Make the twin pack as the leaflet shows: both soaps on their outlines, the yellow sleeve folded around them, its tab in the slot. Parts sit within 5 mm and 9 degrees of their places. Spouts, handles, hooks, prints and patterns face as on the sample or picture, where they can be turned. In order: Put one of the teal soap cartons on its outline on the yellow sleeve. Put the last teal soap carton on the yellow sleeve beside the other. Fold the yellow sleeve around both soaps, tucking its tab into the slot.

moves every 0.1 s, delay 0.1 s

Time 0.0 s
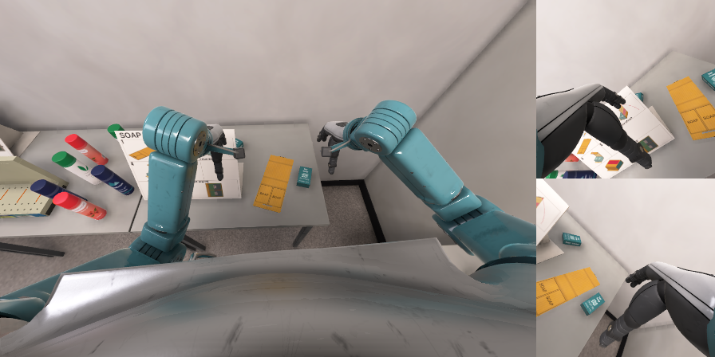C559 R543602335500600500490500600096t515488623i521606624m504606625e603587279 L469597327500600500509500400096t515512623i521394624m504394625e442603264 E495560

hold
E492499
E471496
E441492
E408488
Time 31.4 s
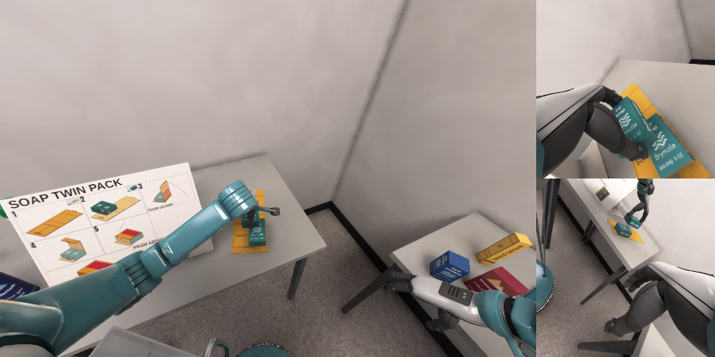C542 R583622279500600500436500577072t515503624i521590625m504590625e635543206 L485623342501600501507500400084t515502624i521404625m504403625e427602283 E514543

L483510485
L491509493
L497506497
L499502499500500501500
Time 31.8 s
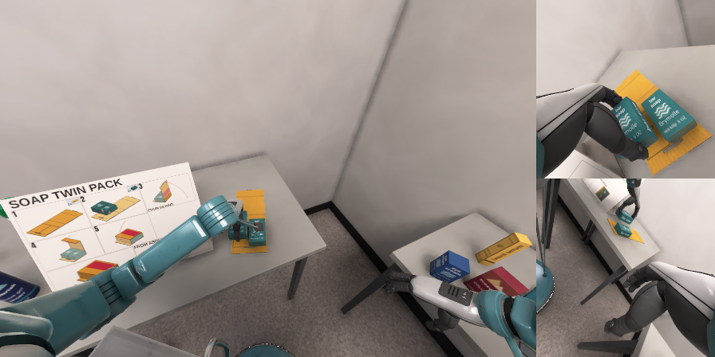C542 R583622279500600500436500577072t515503624i521590625m504590625e635543207 L477627335501600500507500400084t515502624i521404625m504404625e418603276 E514543

hold
hold
hold
L501503501
L502508501500501500500
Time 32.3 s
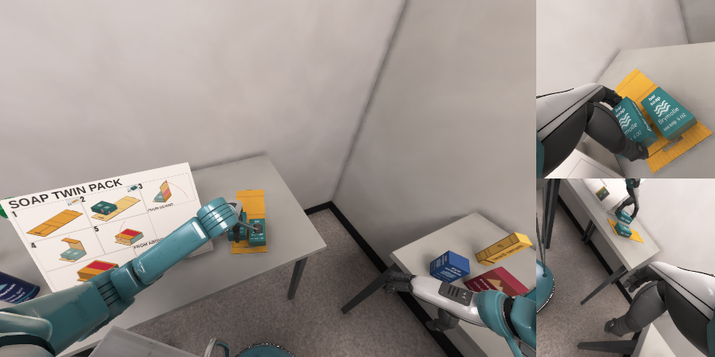C542 R583622279500600500436500577072t515503624i521590625m504590625e635543206 L476628335500600500506500400084t515502624i521404625m504404625e418603276 E514543

L503515500
L502519500
L502519500
L502515500
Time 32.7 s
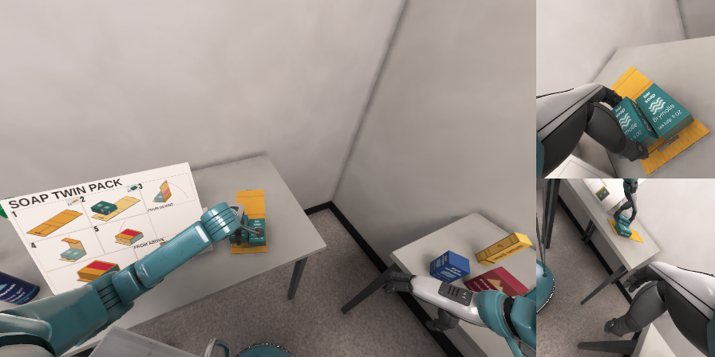C542 R583622279500600500436500577072t515503624i521590625m504590625e635543206 L477633335500600500506500400084t515502624i521404625m504404625e418604274 E514543

L501511500
L501507500t500490501i500508501m500504500
L500504500t500497500i500503500m500501500
Lt500501500i500499500m500499500
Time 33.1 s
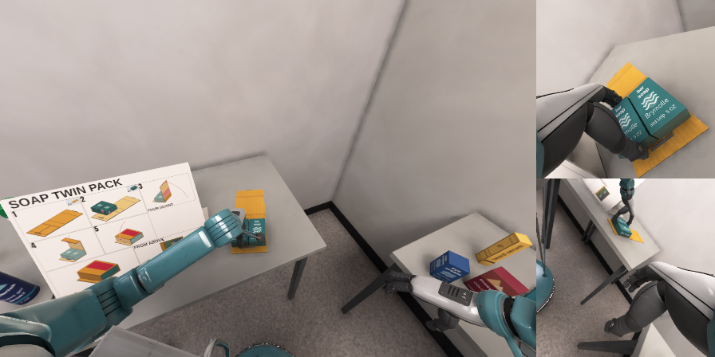C542 R583622279500600500436500577072t515503624i521590625m504590625e635543206 L478638335500600500506500400084t515503624i521404625m504404625e418605272 E514543

Li500498500m500498500
Lt500501500i500498500m500498500
Lt500502500i500498500m500497500
L500500500t500505500i500494500m500495500
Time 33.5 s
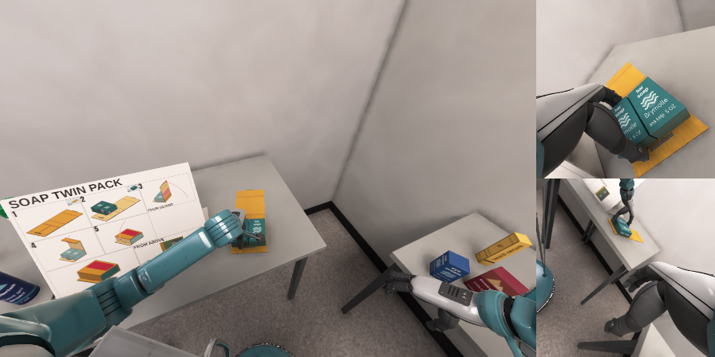C542 R583622279500600500436500577072t515503624i521590625m504590625e635543207 L478639335500600500506500400088t515505624i521402625m504402625e418605272 E514543

Lt500507499i500496500m500494500
Lt500504500i500496500
Li500499500m500498500
hold
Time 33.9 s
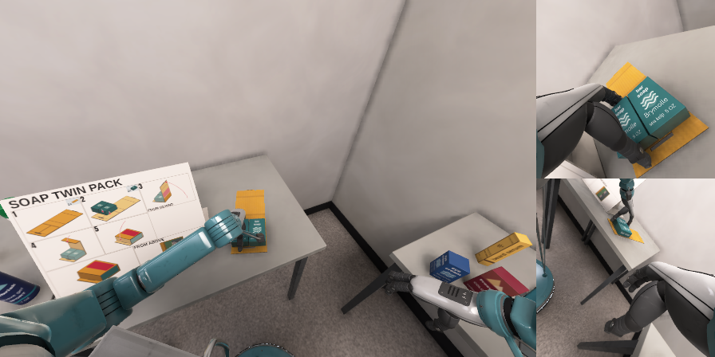C542 R583622279500600500436500577072t515503624i521590625m504590625e635543206 L478639335500600500506500400096t515512623i521395624m504396625e418605272 E514543

Lt500498500
Lt501497501i500502501
hold
Lt501495502i500503501
hold
Lt500495501
hold
L500499500t502498501i500501500m500498500
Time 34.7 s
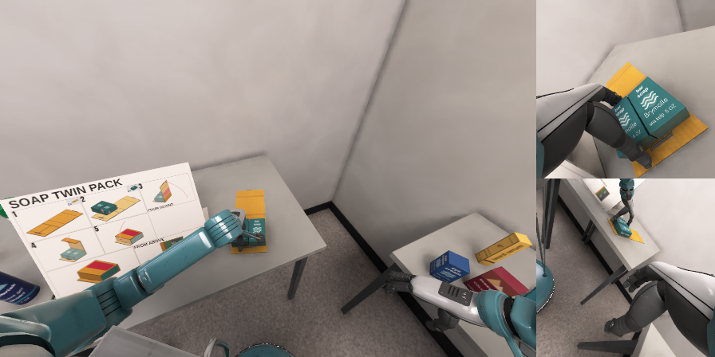C542 R583622279500600500436500577072t515503624i521590625m504590625e635543207 L478639335500600500506500400096t515512623i521395625m504395625e418605272 E514543

L500495500t499497501i500501500
L500488500
L500480500t500500499i500499500e499496509
L500476500t500503499
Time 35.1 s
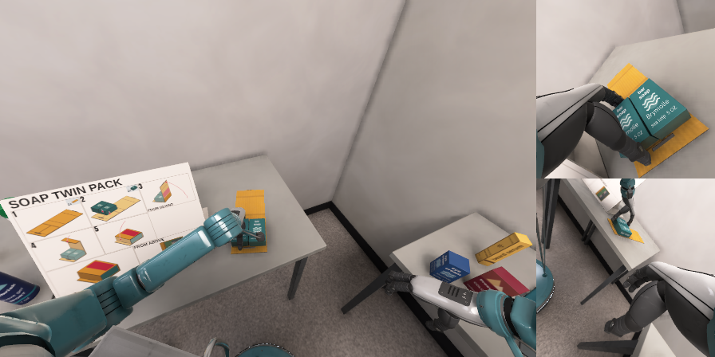C542 R583622279500600500436500577072t515503624i521590625m504590625e635543206 L478636335500600500506500400096t515509624i521396624m504394625e418605273 E514543

L500474500i500499500
L500478500t500503500
L500484500
L500491500
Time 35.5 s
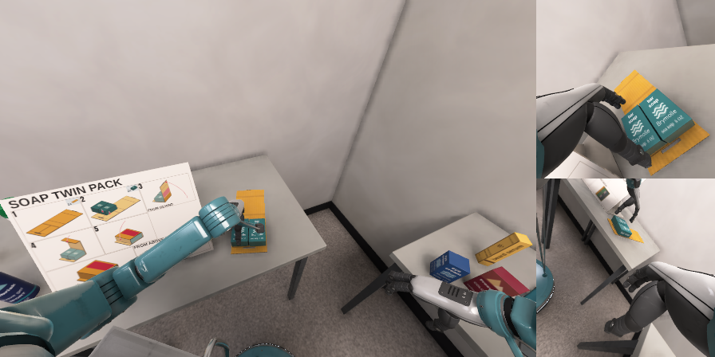C542 R583622279500600500436500577072t515503624i521590625m504590625e635543206 L478626335500600500506500400096t515512623i521394624m504394625e419603277 E514543

hold
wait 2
Lm500501500
Li498500500m500515500
Li496500500m500547485
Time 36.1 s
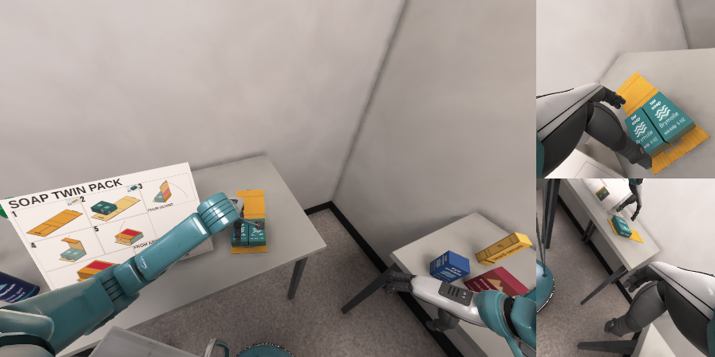C542 R583622279500600500436500577072t515503624i521590625m504590625e635543206 L478624335500600500506500400096t515513623i521394624m504394625e419603278 E514543

Li495500499m501555465
Lm502542453
Lm502518464
Li499499500
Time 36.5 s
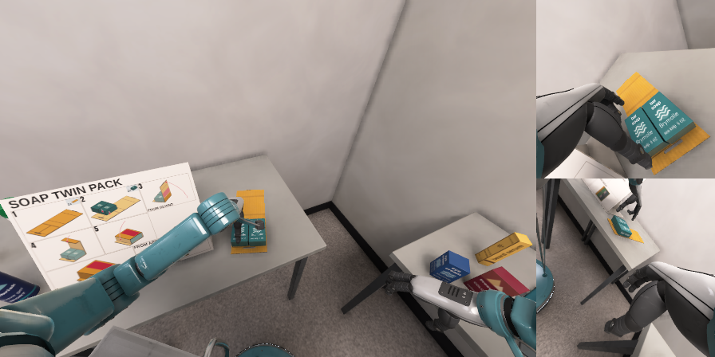C542 R583622279500600500436500577072t515503624i521590625m504590625e635543206 L478624335500600500506500400075t515513623i516395624m505451592e419603278 E514543

hold
hold
hold
R501500500t500495500i500506500m500506500 L502500506t500490502i500506502
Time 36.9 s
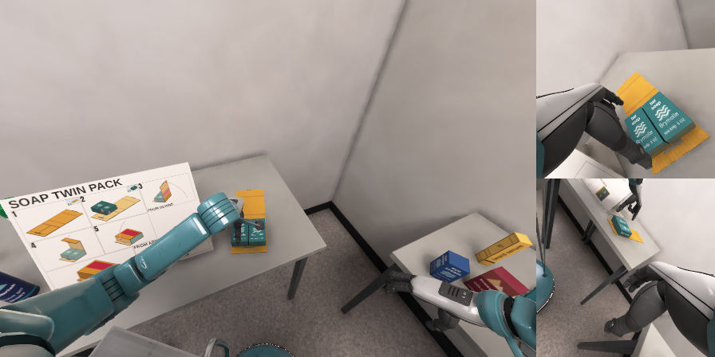C542 R583622279500600500436500577072t515503624i521590625m504590625e635543206 L478624335500600500506500400073t515513623i516394624m506456575e419603278 E514543

R501499498t500489500i500511500m500511500 L503501513499500500500t500484502i500511502
R496499491t500486499i500512500m500515500 L506501526t500485499i500511501
R488499487t500490498 L508502537498500500500t500489495i500511498
R479500496500499500500i500505499 L511502547498500499500t500491489i500511492
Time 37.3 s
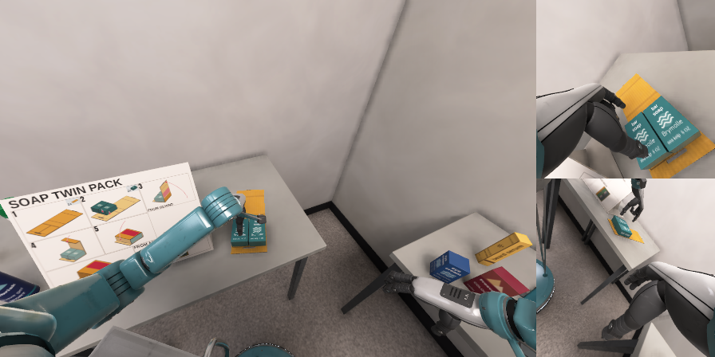C542 R583622277500600500436500577093t515493624i521601625m504601626e635542206 L479624340500600499506499400053t515498625i516405626m506456574e422602281 E514543

R473502510500498500500 L512503553498500499500t500489484i500513484
R467503525500497500500 L513504556497500500500t500490487i500511485e526481532
R461502534500497500500 L513505556497500500500t500495492i500504492e528477532
R457501537501496501500 L513509555498500499500t500497497i500503497
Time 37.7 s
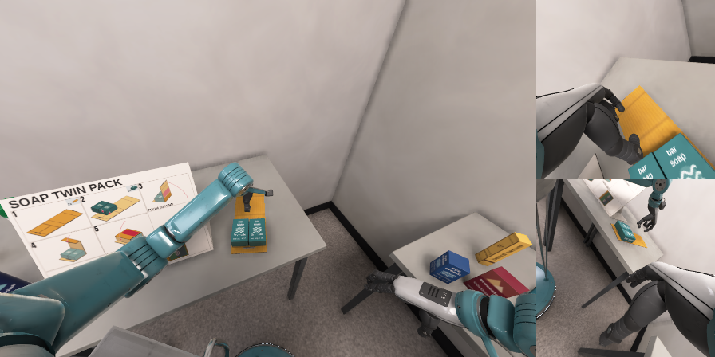C542 R572622280500600500434500575096t515488623i521606624m504606625e635553211 L484626361500600494506494400031t516485609i516421611m506456574e432597293 E514543

R455500535501495501500 L512515552498500499500i500502498
R453500532501495500500 L510522542t500496499i501505497m500500498
R450500529501494500500 L507527530499499500500t500499500i500501500m500500499
R448500526501494501500 L503525516m500500501
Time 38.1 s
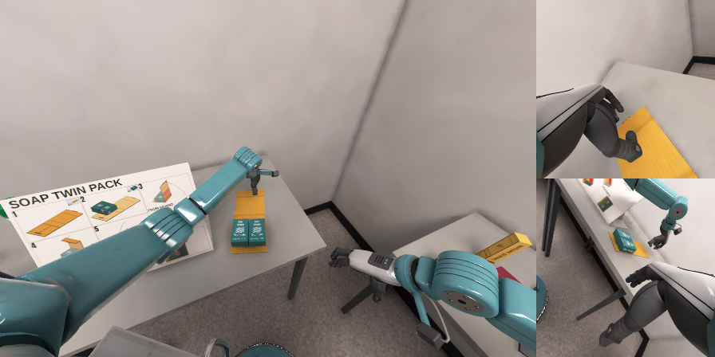C542 R553623295499600501429499571096t515488623i521606624m504606625e626575231 L489632382501600490506490401026t516481606i516425607m506456574e446586304 E514543

R449500526501494501500 L501518507500500500500i500499501m500500501
R449500526501493501500e463516546 L500510502t500501500
R450501528501492501500
R454502532501492501500
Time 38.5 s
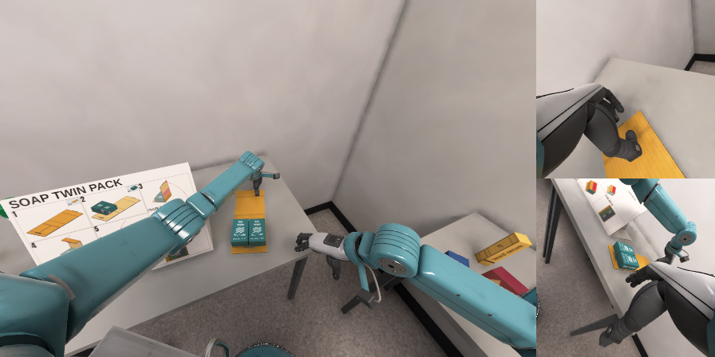C542 R532623306498600501423498564096t515488623i521606624m504606625e611585250 L490639387501599489506489401026t516481607i516425608m506456574e452583306 E514543

R458503534501492501500
R464507530501493501500
R470511521501495500500
R481511508500497500500
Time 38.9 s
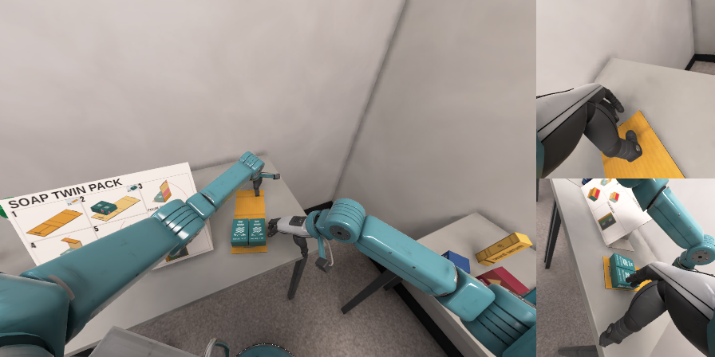C542 R514625319498600502416497555096t515488623i521606624m504606625e594587265 L490640387501599489506489401026t516482606i516425608m506456574e452584306 E514543

R490509498
R497506495501499501500
hold
hold
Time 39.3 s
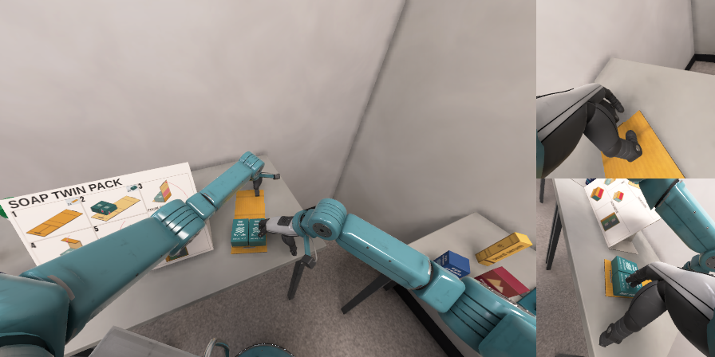C542 R508628320497600502415497552096t515488623i521606624m504606625e589588267 L490640387501599489506489401026t516482606i516425608m506456574e452584306 E514543

hold
hold
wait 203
R500504500 L500503500
R500509500 L500507500
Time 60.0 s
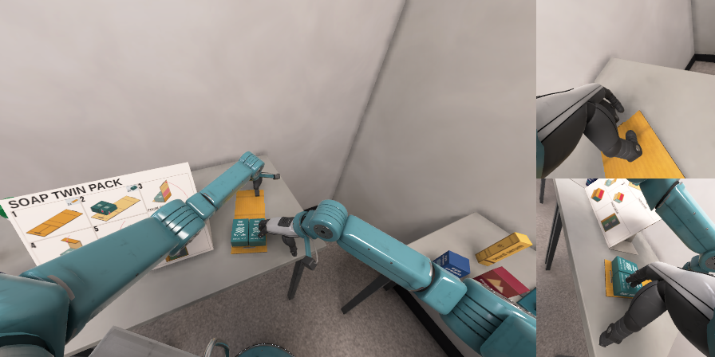C542 R508629320497600502415496552096t515488623i521606624m504606625e590589267 L490640387501599489506489401026t516482606i516425608m506456574e452584306 E514543

R501511500 L500511499
R501510500 L500512499
R502508499 L500511500
R503508498 L500507500
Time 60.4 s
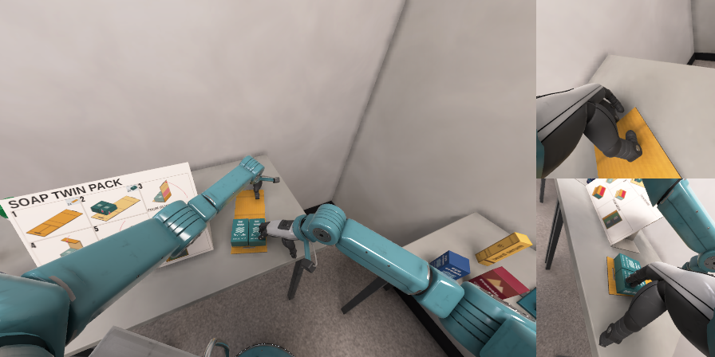C542 R508632320496600503415496552096t515488623i521606624m504606625e589590266 L490644386501599489506489401026t516482606i516425608m506456574e452584305 E514543

L500504498
L500504495
L500503492
R501506500m501498501 L500503491i499499501
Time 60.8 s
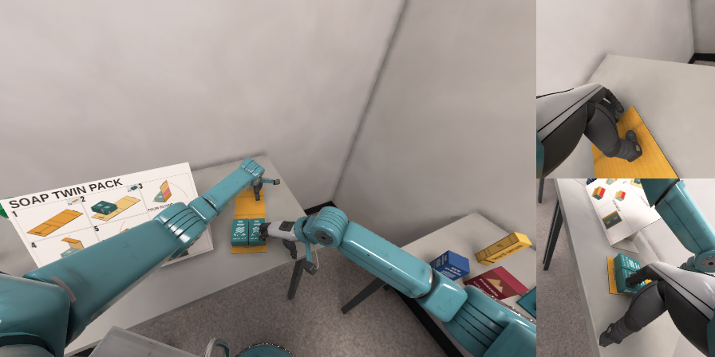C542 R509633320495600504415494552096t515488623i521606624m504608624e590590265 L490645386501600490506490401026t516482606i517425607m506456574e452585305 E514543

L500503493
Rm500497502 L499503496
R501506499 L499500497498500500500
L499495498497500500500
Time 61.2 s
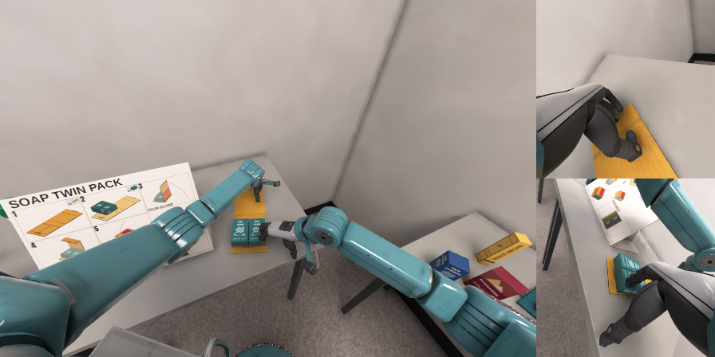C542 R509633320495600504415493552096t515488623i521606624m504607625e590590265 L490644384501600490506490401027t516482606i516422608m506456574e451587303 E514543

L499488498496500500500i500503500
L500481497495500500500i500505499
L500473494495500500500i501506499
L500468490495500500500
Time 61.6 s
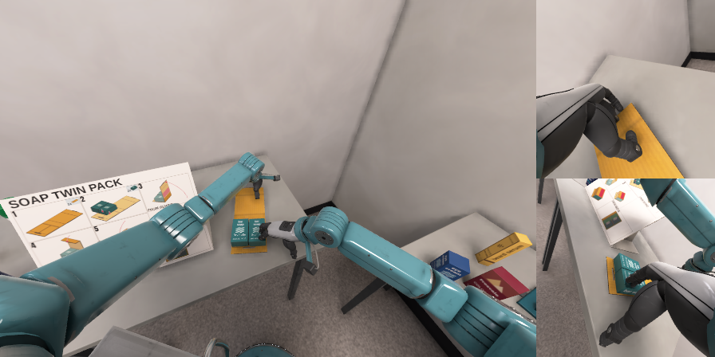C542 R509633320495600504415493552096t515488623i521606624m504607625e590590264 L490638383501599485506485401028t516482606i516421609m506456574e450585304 E514543

L500468485496500500500i501507498
L501472482i501508498e489501500
Rm500497501 L501481483i501509498
L500490488i501509498
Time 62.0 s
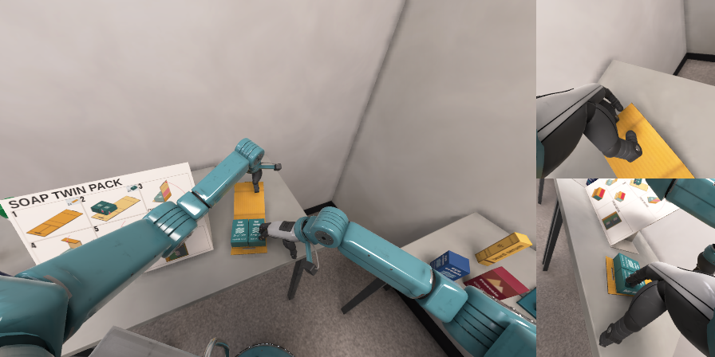C542 R509633320494600504415493551096t515488623i521606624m505607625e590591265 L490625378501598482506482402027t516482606i516422608m506456574e447585305 E514543

Rm498497502 L501500498497500500500i501508498
L499507508496500500500i500501500
L496513519495500500500i499496501
L491518525495500499500
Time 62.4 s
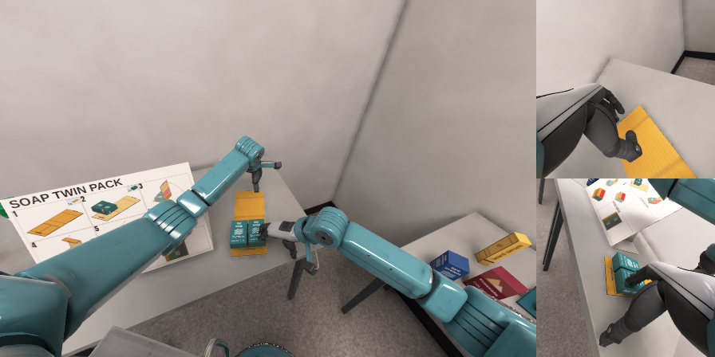C542 R508633320494600504414493551096t515488623i521606624m505607626e590591265 L490626378501598478506478403024t516482606i517429606m506456574e447584306 E514543

Rm498497501 L485522523495500499500i499497501
L481523516495500500500
L484520510496500500500i500499500
Rm497497501 L491515506498500500500
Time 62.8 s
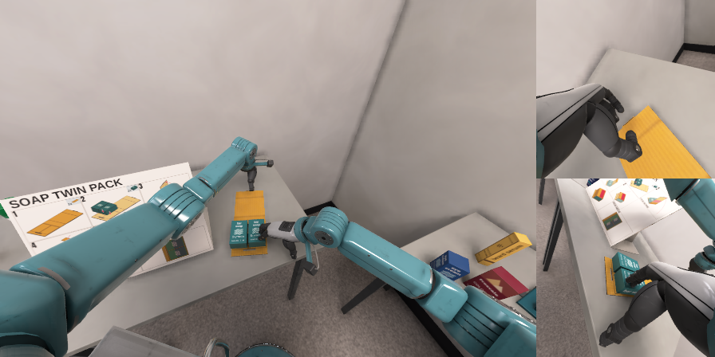C542 R508633320494600504414493551096t515488623i521606624m505606626e590591265 L484634386502596470506470405026t516482606i516425608m506456574e452576311 E514543

L497509503499500500500
hold
hold
hold
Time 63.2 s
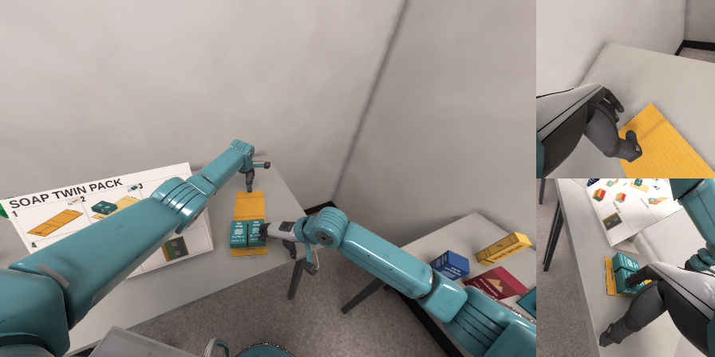C542 R508633320494600504414493551096t515488623i521606624m504606626e590591265 L482637386502595469506469405026t516482606i516425607m506456574e454573312 E514543

hold
Rm498497500
L499501501
hold
L500501501
Rm498497502
hold
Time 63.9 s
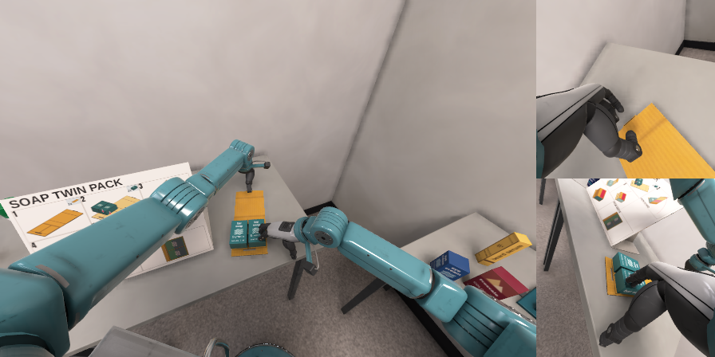C542 R508633320495600504414493551096t515488623i521606624m504607624e590591265 L482637387502595469506469405026t516482606i516425607m506456574e454573312 E514543

hold
L500501501
hold
hold
Rm497497502
hold
hold
hold
Rm498497501
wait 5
Rm498498500
hold
hold
hold
hold
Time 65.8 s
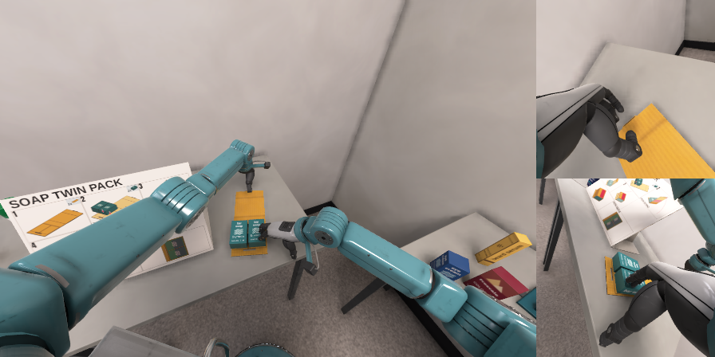C542 R508633320495600504414493551096t515488623i521606624m503607625e590590265 L482638387502595469506469405026t516482606i516425607m506456574e455573312 E514543

Rm499497502
Rm500496502
hold
hold
hold
hold
Rm500496502
hold
hold
Rm500496501
hold
hold
Rm500496501
hold
hold
Rm501495502
hold
hold
hold
hold
Rm500495501
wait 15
Rm499495502
hold
hold
hold
Rm500494501
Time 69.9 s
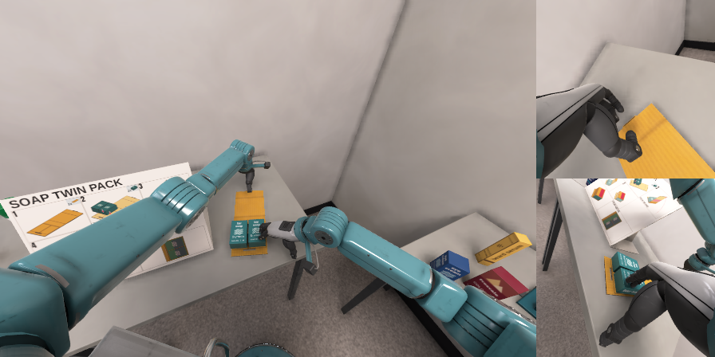C542 R508633320494600504415493552096t515488623i521606624m504606625e590591265 L482638387502595469506469405026t516482606i516425607m506456574e455573312 E514543

hold
hold
hold
hold
hold
hold
hold
Rm501495502
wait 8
Rm500494501 L501502500502500500500
L503503499505499500500
L504504498510499501500
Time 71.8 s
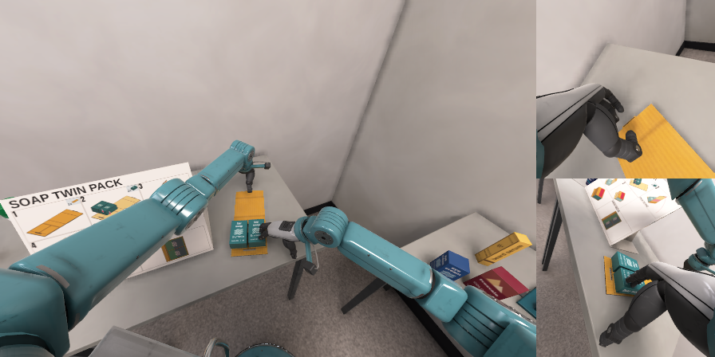C542 R509633320495600504415493552096t515488623i521606624m504606625e590590265 L482638387502596471506471404026t516482606i516425607m506456574e454573312 E514543

L506504497513499501500
L509507496512499500500
Rm500495501 L511509496509500500500
L512512497
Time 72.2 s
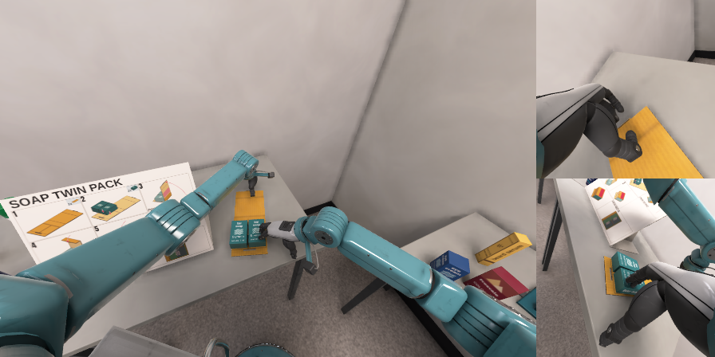C542 R509633320495600504415493552096t515488623i521606624m504606625e590591265 L485640386501599487508487401026t516482606i516425607m506456574e449584306 E514543

L512513498
L507511499
L502508499
Rm500494502 L500505497
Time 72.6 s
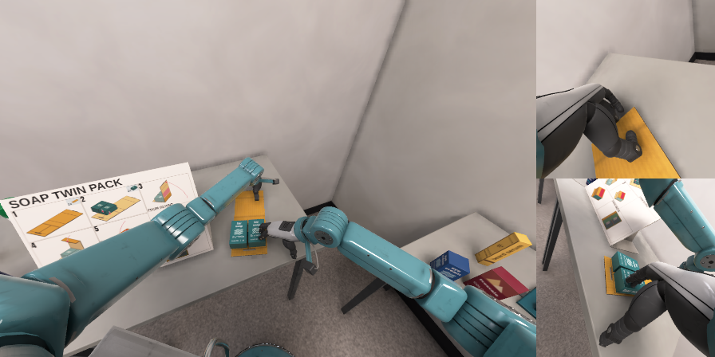C542 R508633320495600504415493552096t515488623i521606624m504607625e590591265 L489645385501599489507489401026t516482606i516425607m506456574e451585304 E514543

L501504495
L500503493
L500503491i500500501
L500503493
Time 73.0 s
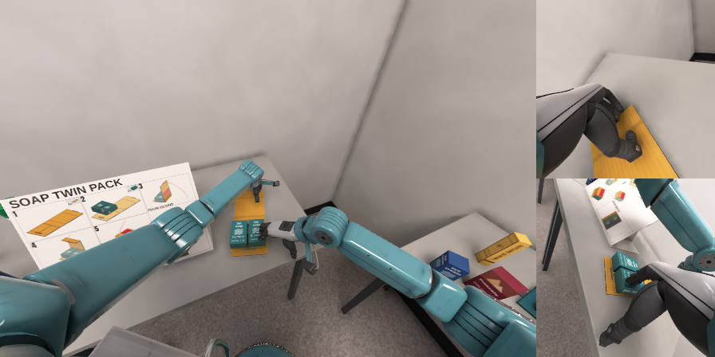C542 R508633320495600504415493552096t515488623i521606624m504607625e590590265 L489645383501599490507490401026t516482606i516425607m506456574e450587303 E514543

L499503496
Rm500494502 L499500497i500501501
L499495498498500500500
L499488498496500500500
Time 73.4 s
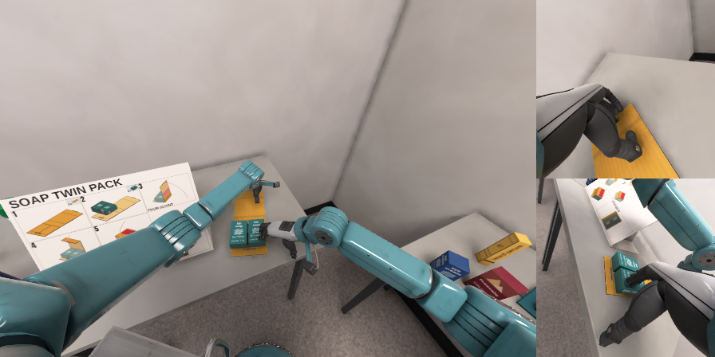C542 R508633320494600504415493552096t515488623i521606624m504606625e590590265 L489644382501599490507490401027t516482606i516422608m506456574e449589302 E514543

L500481498495500500500i500504500
L500473494494500500500
L500468491494500500500i500505499
L500468486
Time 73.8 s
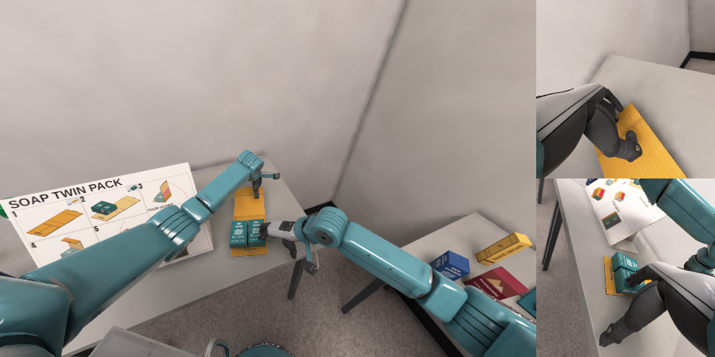C542 R508633320494600504415493552096t515488623i521606624m504606625e590590265 L489635380502599483507483402028t516482606i516421609m506456574e449586304 E514543

L501471483i501506498e489501500
L501480484i501506498
L500490489i501507499
Rm500495501 L500501497497500500500i501507499
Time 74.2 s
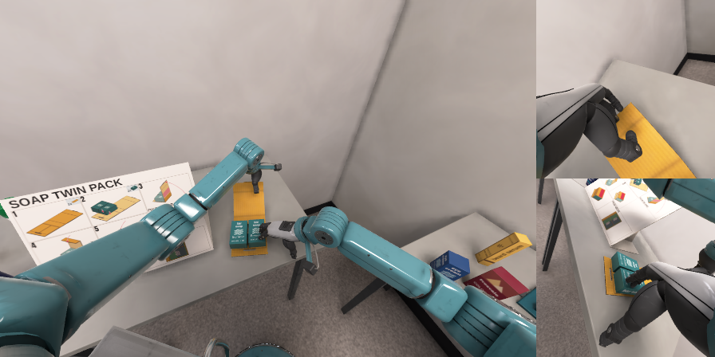C542 R508633320494600504415493552096t515488623i521606624m504606626e590590265 L490624375502598482507482402027t516482606i516423607m506456574e445586304 E514543

L499509505496500500500
L496516515494500500500
L491520522494500500500
L484523521494500500500
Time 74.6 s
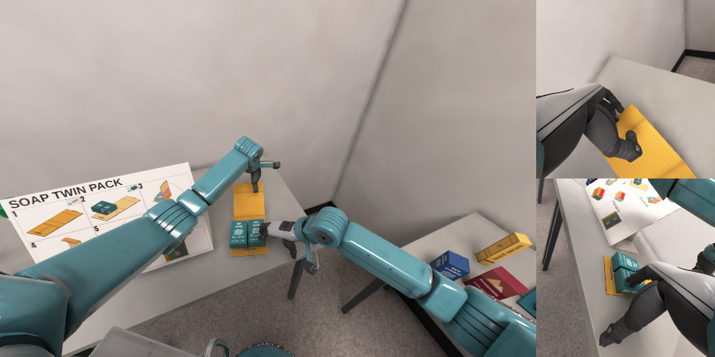C542 R508633320495600504415493552096t515488623i521606624m504606625e590590265 L489627379502597476507476403025t516482606i517427607m506456574e447584306 E514543

Rm499495502 L480523516495500499500
L484520510496500499500i499497501
L491515506497500500500i499496501
L497508503
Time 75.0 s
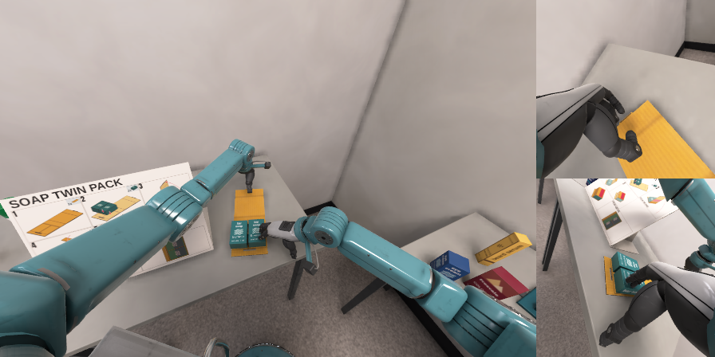C542 R508633320495600504415493552096t515488623i521606624m504606625e590590265 L482636384502595470507469405025t516482606i517428607m506456574e451577310 E514543

Rm500495501 Li500498500
hold
L499501501
hold
hold
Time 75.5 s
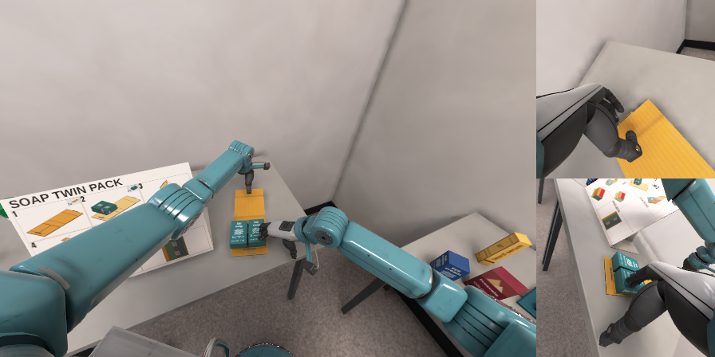C542 R508633320495600504415493552096t515488623i521606624m504606625e590590265 L482637385502595469507469405026t516482606i516425608m506456574e452576311 E514543

hold
hold
hold
hold
hold
hold
hold
Rm500495501
hold
hold
hold
hold
Rm501495502
hold
hold
Rm500495502
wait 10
Rm500495501
hold
hold
Rm499495501
hold
hold
hold
hold
hold
hold
Rm500495502
hold
hold
hold
hold
hold
hold
hold
hold
hold
Rm501495501
hold
hold
Rm500495501
hold
hold
hold
Rm500495502
hold
hold
hold
hold
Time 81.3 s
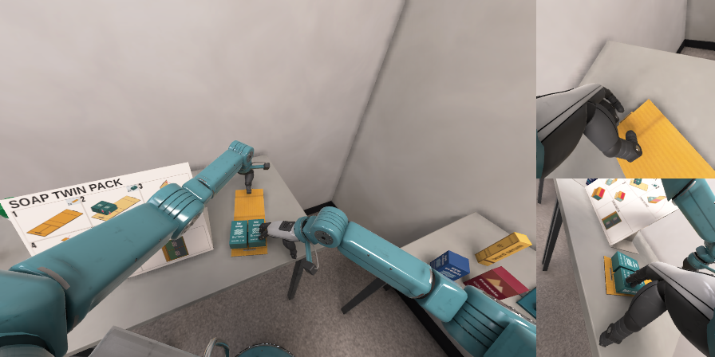C542 R508633320495600504415493552096t515488623i521606624m504606625e590590265 L481637385502595469507469405026t516482606i516425608m506456574e452576311 E514543

hold
hold
hold
hold
hold
hold
hold
hold
Rm499495501
hold
hold
hold
Rm500495502
hold
hold
hold
hold
hold
hold
hold
hold
hold
hold
hold
hold
hold
hold
hold
hold
hold
hold
Rm501495501
hold
hold
hold
hold
hold
hold
Rm500494502
hold
Rm499494502
hold
hold
hold
hold
hold
hold
Rm500495501
hold
hold
hold
hold
hold
hold
hold
hold
hold
hold
hold
hold
hold
hold
hold
hold
Rm501495502
hold
hold
hold
hold
hold
Rm500495501
hold
hold
hold
Rm499495502
hold
hold
hold
hold
hold
Rm500495501
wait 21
Rm501495501
hold
hold
hold
Rm500495502
hold
hold
hold
hold
hold
hold
hold
Rm499495501
hold
hold
hold
hold
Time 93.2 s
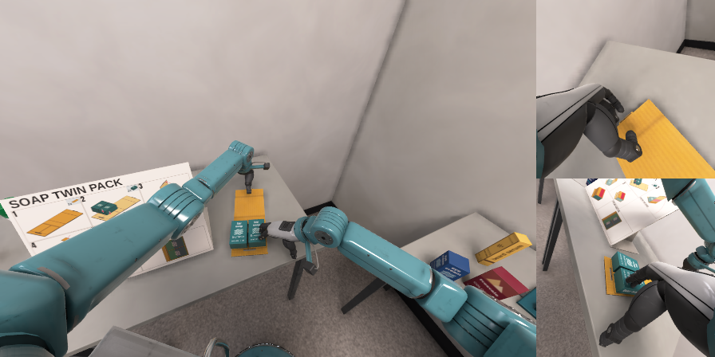C542 R509633320495600504415493552096t515488623i521606624m504606625e590590265 L481637385502595469507469405026t516482606i516425608m506456574e452576311 E514543

hold
hold
Rm500495502
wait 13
Rm501495501
hold
hold
hold
hold
Rm500494502
hold
hold
hold
hold
Rm499495501
hold
hold
hold
hold
hold
hold
hold
hold
Rm500495502
hold
hold
hold
hold
hold
hold
hold
hold
hold
Rm501495501
hold
hold
hold
hold
hold
Rm500494501
hold
hold
hold
Rm499495502
hold
hold
hold
hold
hold
hold
hold
Rm500494502
hold
hold
hold
hold
hold
hold
Rm501495501
hold
hold
hold
hold
hold
Rm500495502
hold
hold
hold
hold
Rm499495501
hold
hold
hold
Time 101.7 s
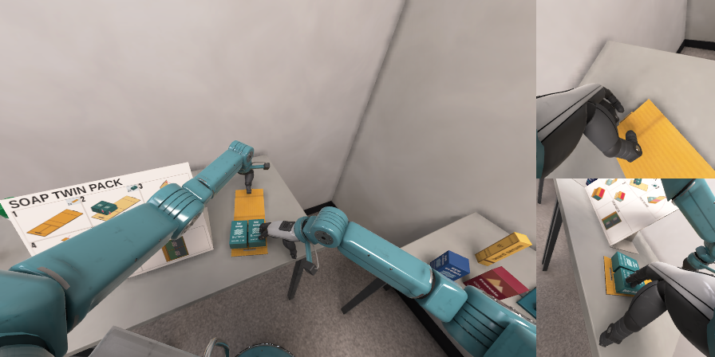C542 R508633320495600504415493552096t515488623i521606624m504606625e590590265 L481637385502595469507469405026t516482606i516425608m506456574e452576311 E514543

hold
hold
Rm500495501
hold
hold
hold
hold
hold
Rm500495502
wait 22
Rm501495501
hold
hold
hold
L500495501
Rm500494502 L498490500
L495487494502500500500
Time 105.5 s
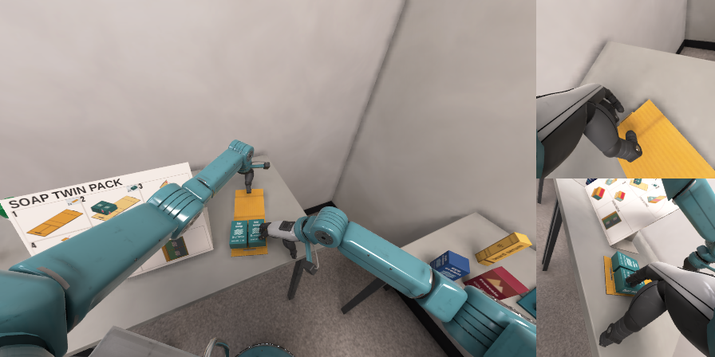C542 R509633320495600504415493552096t515488623i521606624m505607625e590590265 L481636385502595469507469405026t516482606i516425608m506456574e452576311 E514543

L492488484503499500500
L490492472505500500500
Rm499494501 L489497463508500501500
L487500456511500501500
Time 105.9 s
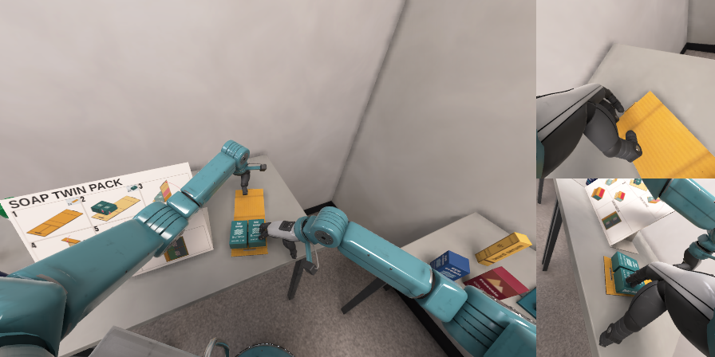C542 R508633320494600504415493552096t515488623i521606624m504606625e590590265 L478632377502597475507475403026t516482606i516425608m506456574e442585305 E514543

L486501450514500501500
L485501447515500501500e455525455
Rm500495502 L485502447514500501500
L485502448511500501500
